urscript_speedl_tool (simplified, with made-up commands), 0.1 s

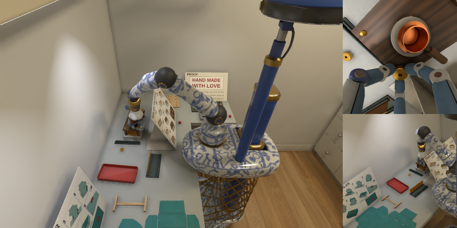R -207 893 984, 0 100 0, 95 0 31, 19, tips 0 -17 146, 15 9 146, -16 9 147. Base. Camera 993, 1 62 78, 100 -1 0

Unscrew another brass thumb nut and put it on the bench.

speedl(in_tool([0.002, -0.002, 0.005, 0.00, 0.00, -0.52]), a=5)
rq_move(247)
set_thumb([0.000, 0.000, 0.000])
set_index([0.000, 0.000, 0.000])
set_middle([0.000, 0.000, 0.000])
set_base([0.000, 0.000, 0.00])
